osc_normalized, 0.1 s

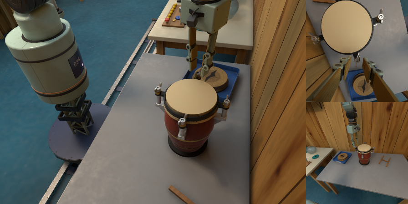R 727 -215 976, 0 0 -100, -80 61 0, 40. Base. Camera 678 -870 1470, -13 68 -72, 99 13 -7

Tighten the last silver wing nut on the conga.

[0.000, 0.000, 0.000, 0.000, 0.000, 0.000, 0.55, 0.000, 0.000, 0.000]
